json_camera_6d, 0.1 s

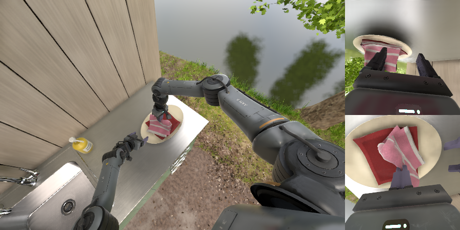R -85 27 917, -10 58 81, -68 55 -48, 4. L -209 140 895, 26 -22 94, -93 -31 18, 81. Base. Camera 916, 0 -50 -87
{"right": {"position": [-0.085, 0.027, 0.917], "rotation": [0.722, 0.600, -0.345, -0.685, 0.548, -0.480], "gripper": 0.004}, "left": {"position": [-0.209, 0.140, 0.895], "rotation": [-0.256, 0.924, 0.285, -0.932, -0.314, 0.181], "gripper": 0.081}, "base": [0.000, 0.000, 0.000]}

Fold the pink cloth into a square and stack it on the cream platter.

{"right": {"position": [-0.068, 0.022, 0.948], "rotation": [0.722, 0.600, -0.345, -0.684, 0.541, -0.490], "gripper": 0.006}, "left": {"position": [-0.209, 0.140, 0.895], "rotation": [-0.256, 0.924, 0.286, -0.932, -0.314, 0.181], "gripper": 0.081}, "base": [0.000, 0.000, 0.000]}
